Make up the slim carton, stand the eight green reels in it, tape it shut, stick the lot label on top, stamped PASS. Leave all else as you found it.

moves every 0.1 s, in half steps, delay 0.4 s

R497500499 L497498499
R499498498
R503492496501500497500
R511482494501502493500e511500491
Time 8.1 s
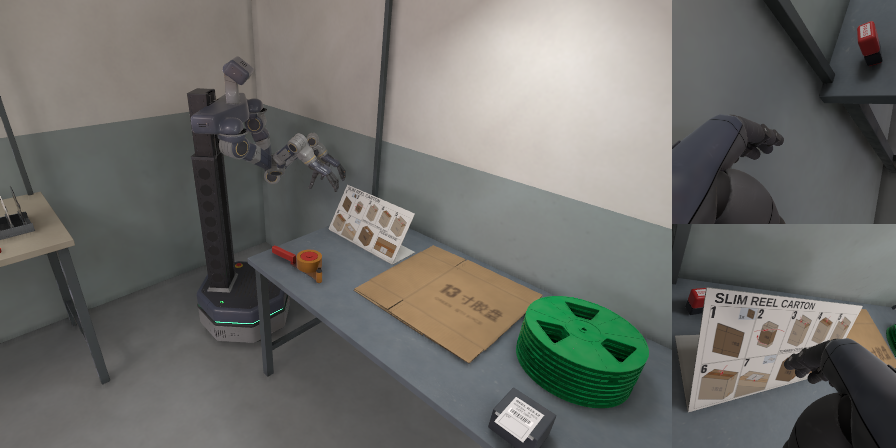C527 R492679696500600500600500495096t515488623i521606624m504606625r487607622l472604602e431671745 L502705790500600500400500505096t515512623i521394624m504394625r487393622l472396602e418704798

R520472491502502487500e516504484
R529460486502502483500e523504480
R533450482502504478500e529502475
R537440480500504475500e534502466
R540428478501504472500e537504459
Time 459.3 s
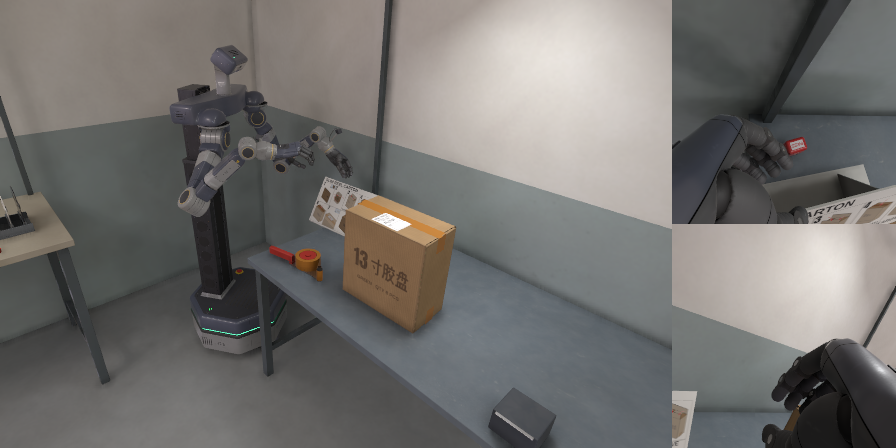C527 R477630638561574528576435503021t515528624i521565626m504564625r488565621l472567609e370663612 L518681739533563429440456433036t515477624i521427625m504425625r487426621l473424609e431686788

L487530489t500492499i500505499m500503500r500504500l500505500
L491520491t500496500i500505500m500504500r500504500l500505500
L493510495r500504500l500505500
L496504500t500499501i500503501m500504500r500504500l500505500
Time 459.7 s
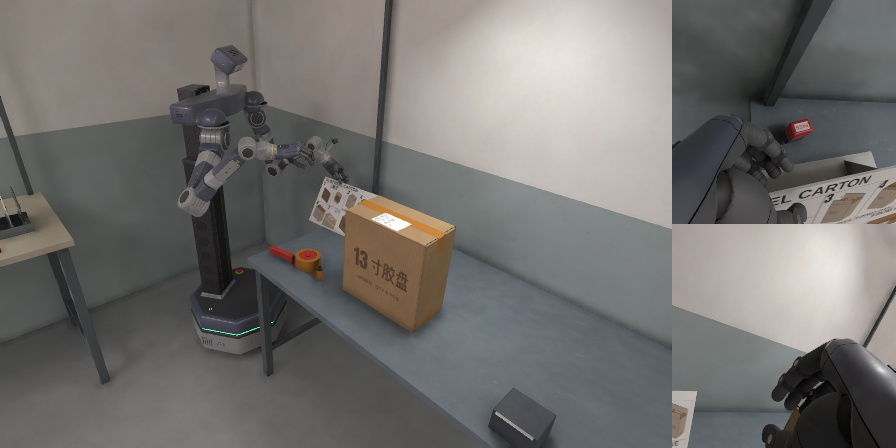C527 R477630637561574528576435503021t515528624i521565626m504564625r488565621l472567609e370663612 L515690736533563429440456433032t515475624i521429625m504427625r487429621l473427609e424689786

Li500504500m500504500r500504500l500505500
Lt500497500i500505500m500504500r500504500l500505500
Lt500496500i500506500m500504500r500504500l500505500
L498500501t500496500i500505500m500504500r500504500l500505500
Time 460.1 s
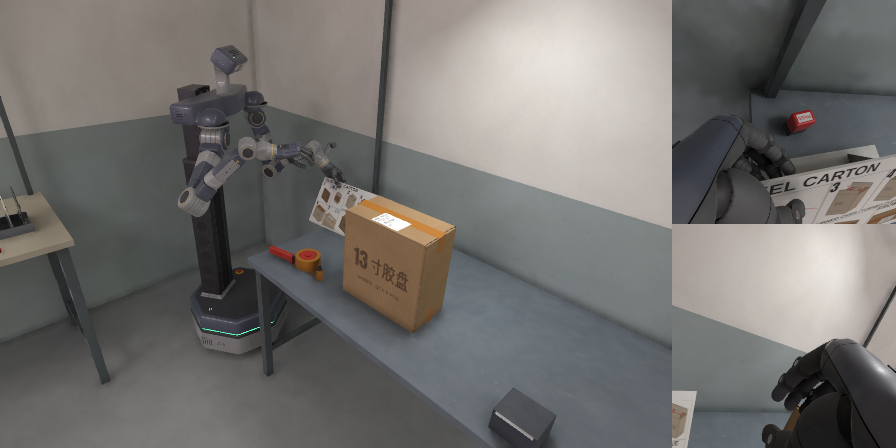C527 R477630637561574528576435503021t515528624i521565626m504564625r488565621l472567609e370663612 L513694734533563429440457433023t515471624i521434625m504432625r487435621l472434609e420690784

Lt500496500i500505500m500504500r500504500l500506500
Lt499496500i500506500m500504500r500504500l500506500
Lt499496500i500505500m500505500r500504500l500505500
Lt500496500i500506500m500505500r500504500
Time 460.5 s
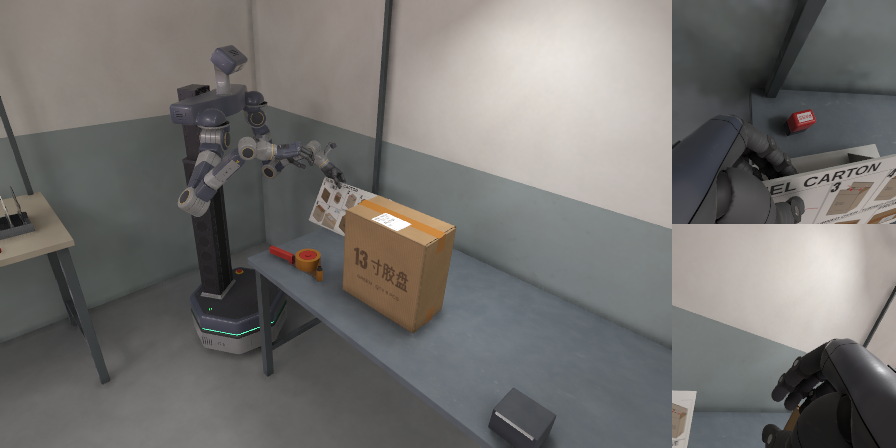C527 R477630637561574528576435503021t515528624i521565626m504564625r488565621l472567609e370663612 L513694734533563429440456433013t516467624i521441626m504437625r487440621l472440609e420690784

Lt500499500m500505500r500504500
Lt500501500i500502499m500505500r500504500
Lm500505500
Lt500496499i500504499m500500499r500504500l501503500
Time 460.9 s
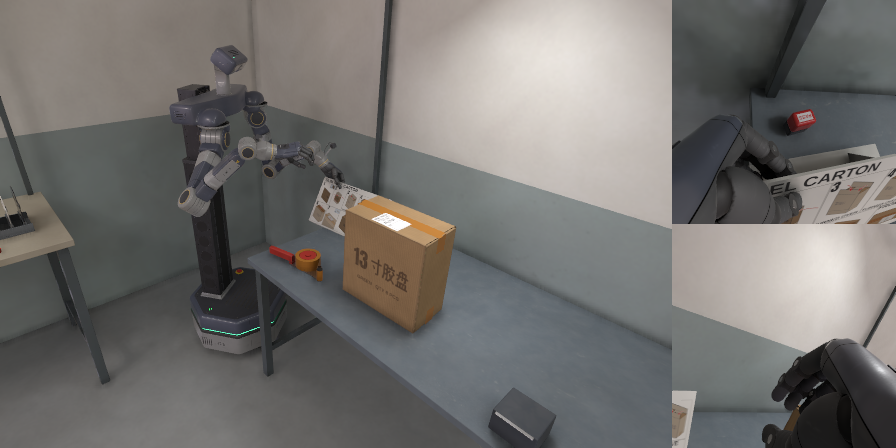C527 R477630638561574528576435503021t515528624i521565626m504564625r488565621l472567609e370663612 L513694734533563429440456433003t515463625i521446626m504442625r487445621l472447609e420690784

Lt501486496i500506498m500500499r500505500l501504500
Lt502478492i499509496m500501498
Lt502477491i498512495m500503498r501503499
Lm500503499r501504498
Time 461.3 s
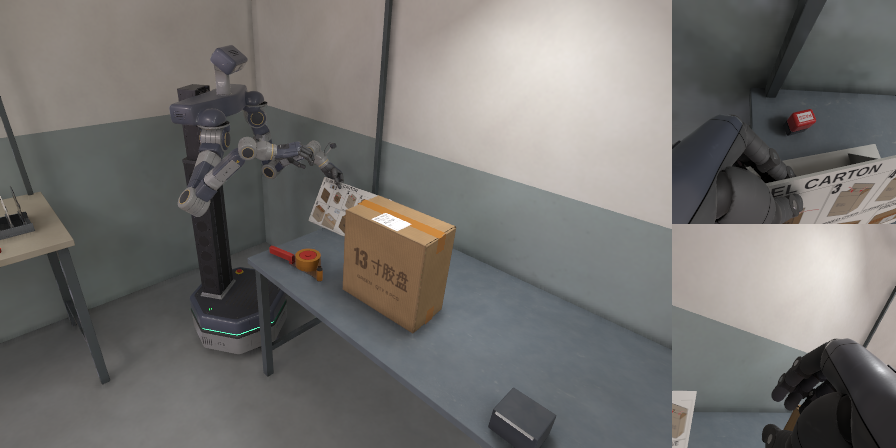C527 R477630638561574528576435503021t515528624i521565626m504564625r488565621l472567609e370663612 L513694734533563429440456433001t515465625i521450625m504448625r487449621l472448609e420690784

Lr501505498
Li500513495r501504498l500501499
hold
hold
hold
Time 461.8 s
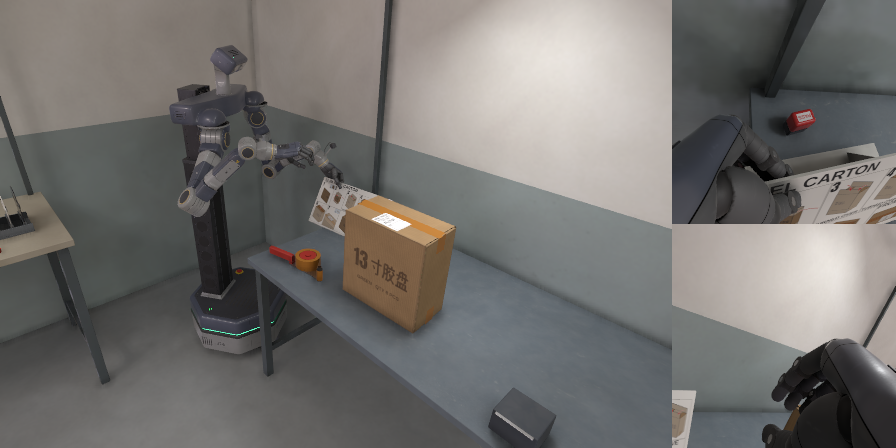C527 R477630637561574528576435503021t515528624i521565626m504564625r488565621l472567609e370663612 L513694734533563429439457433000t515462624i520449626m504449624r487451622l472451609e420690784

L503498496
L507498492
L513498482498502501500
L520498473
L527498462500504500500
L534498454e557478503
L537498450500504500500e560474501
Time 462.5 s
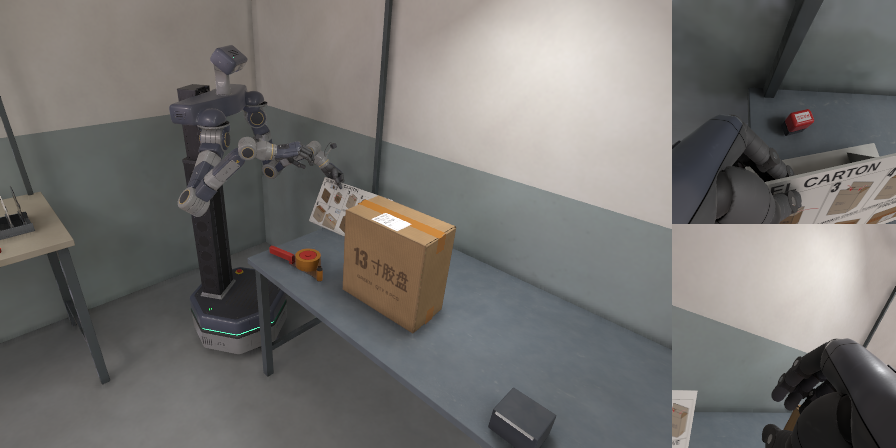C527 R477630638561574528576435503021t515528624i521565626m504564625r488565621l472567609e370663612 L514694732533562429440456433000t515462624i521449626m504449624r488451622l472451609e423690784

L538498449500504500500
L537498448500506500500
L537498450
L537498450500504500500
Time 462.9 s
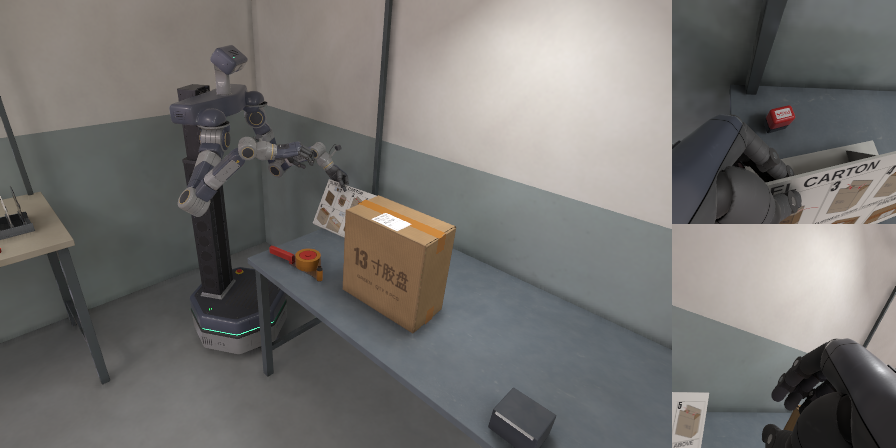C527 R477630637561574528576435503021t515528624i521565626m504564625r488565621l472567609e370663612 L521694723531562428438456435000t515462624i521449626m504449624r488451622l472451609e434685784

L536498453500504500500
L529498461499504498500
L522498470
L513498479500502500500
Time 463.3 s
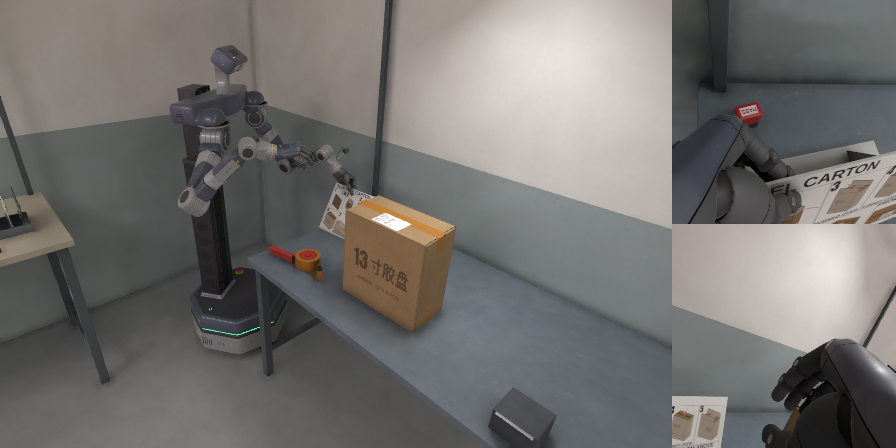C527 R477630638561574528576435503021t515528624i521565626m504564625r488565621l472567609e370663612 L529694712528563427436456437000t515462624i521449626m504449624r488451622l472451609e443681781

L508498489
hold
hold
L499498503
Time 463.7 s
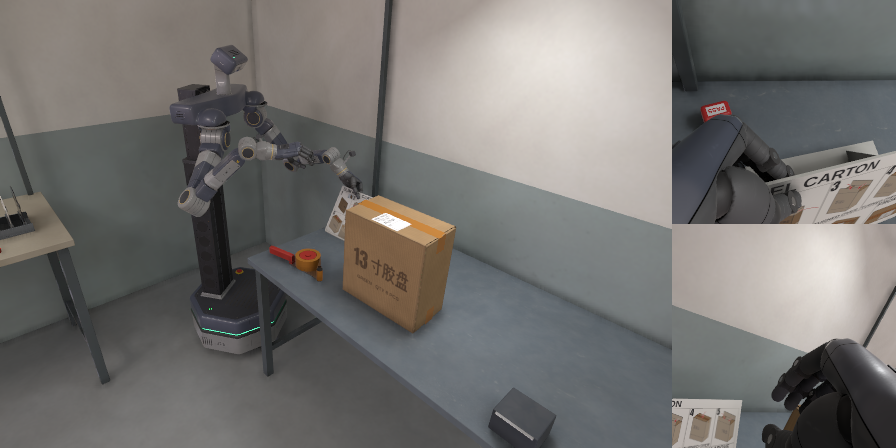C527 R477630637561574528576435503021t515528624i521565626m504564625r488565621l472567609e370663612 L536694702527562427434456439000t515462624i521449626m504449624r488451622l472451609e451675776

Lt502480492i499511496m500502499
Lt502485495i500509497m500501499
Lt501495499i500503499r500501499
Lt500501500i500499500m500499500r500499500l500499500
Lt500502500i500497501m500497501r500497500l500497500
Lt500503499i500496500m500496500r500496500l500496500
Lt500503499i500495500m500495500r500495500l499495500
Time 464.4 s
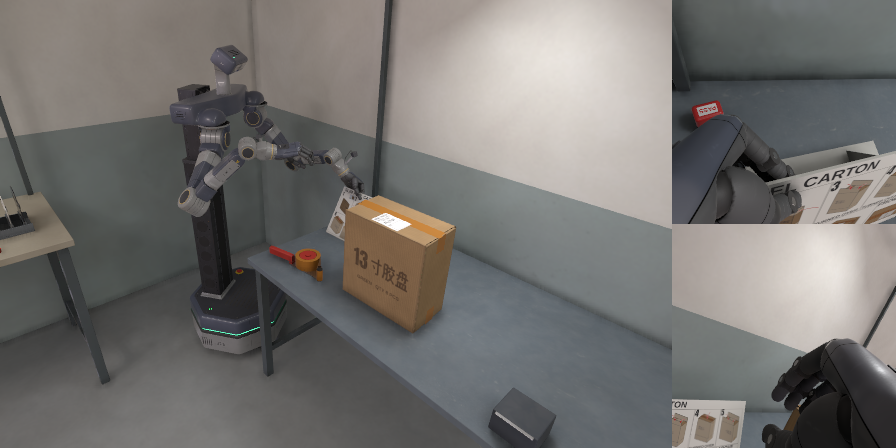C527 R477630637561574528576435503021t515528624i521565626m504564625r488565621l472567609e370663612 L537694701526563427434456439000t515463625i521449626m504449623r488451622l472451609e452675775

Lt500510500i499484500m500488501r500485501l499486501
Lt500518500i500472497m500482501r500476501l499480501
Lt500516500i500475497m500485501r500482500l500477501
Lt500510500i500486499m500487501
Li500497501r500495499l501491499
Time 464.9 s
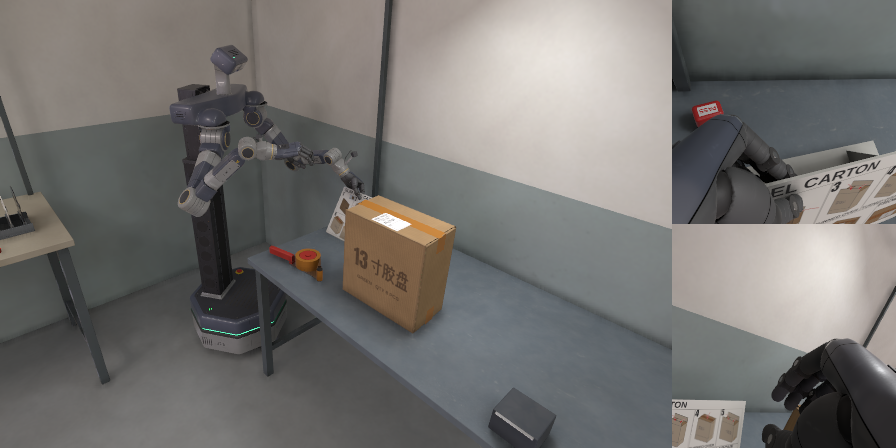C527 R477630637561574528576435503021t515528624i521565626m504564625r488565621l472567609e370663612 L537694701526563427434456439006t515467624i521448626m504444623r488446622l472446609e452675775

hold
hold
hold
hold
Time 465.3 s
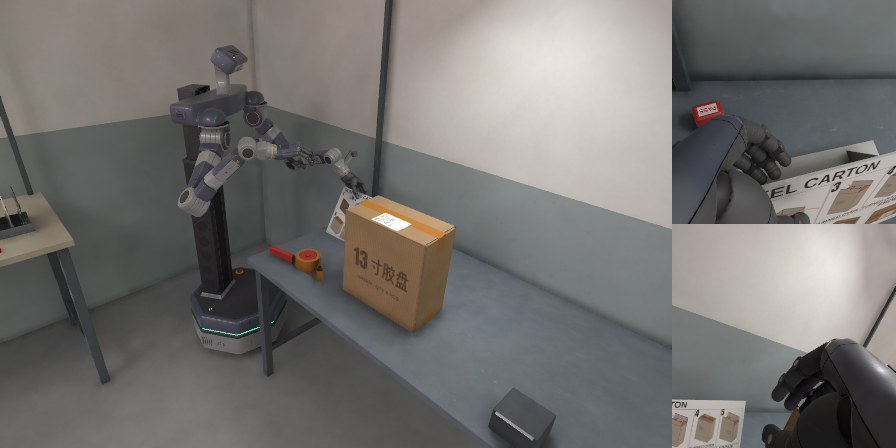C527 R477630637561574528576435503021t515528624i521565626m504564625r488565621l472567609e370663612 L537694701526563427434456439044t515483624i521421624m504427625r488426622l472423610e452675775

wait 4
L499496503
L501492506
L506480511
L511468512t500503500i500497500m500496500r500496500l500497500
L511456512e522480506
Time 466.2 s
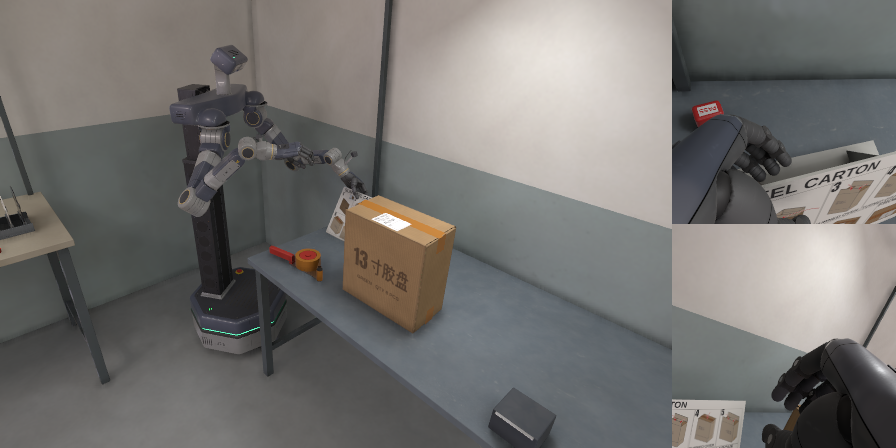C527 R477630637561574528576435503021t515528624i521565626m504564625r488565621l472567609e370663612 L537694701526563427434456439047t515484624i521422625m504423625r487422622l472420609e452675775

L510446515r500497500e524476507
L511442524504498498500t500503500i500497500m500497500r500497500l500497500e523476505
L512448534511494494500e520480507
L515474556519490489500e509490516
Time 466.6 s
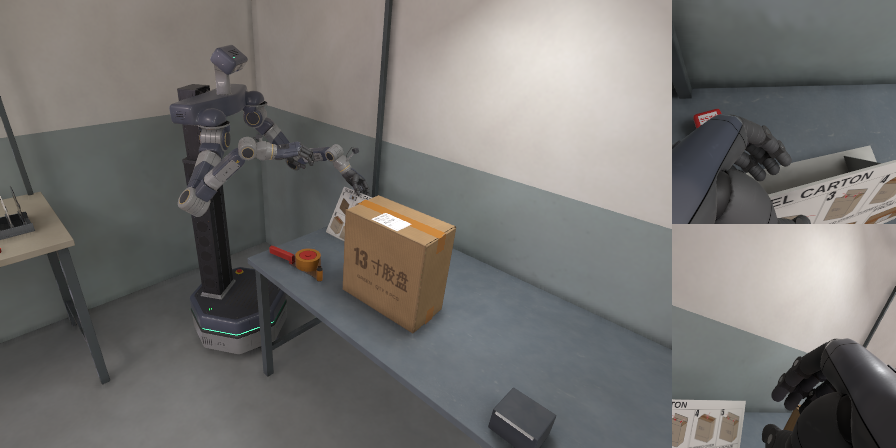C527 R477630637561574528576435503021t515528624i521565626m504564625r488565621l472567609e370663612 L539687703526563427434456439051t515486625i521420625m504420625r487419622l472417609e455672776

L518500574526488486500
L520516587530486484500
L522524590532484483500
L521532584530484484500e486510524
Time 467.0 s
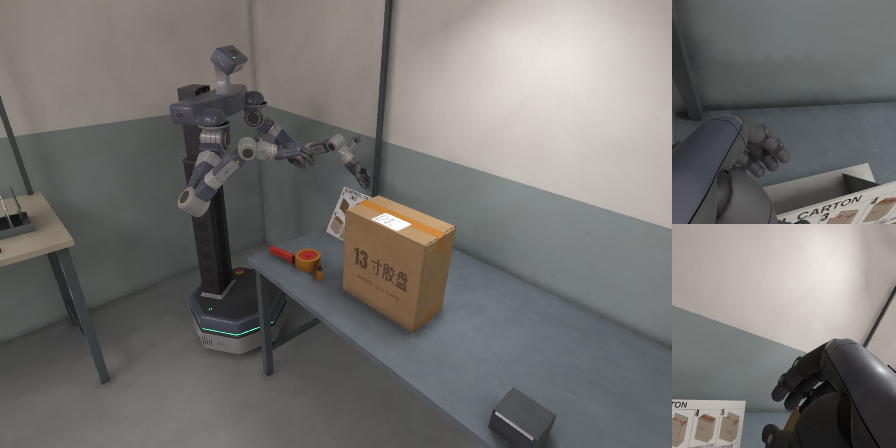C527 R477630637561574528576435503021t515528624i521565626m504564625r488565621l472567609e370663612 L542678711532567433435464433057t515489625i521417625m504417625r487417622l472414609e458668778

L517540573526486486500t500501500i500499500m500499500r500499500l500499500
L512560551518490490500
L506578528511494494500
L501588513
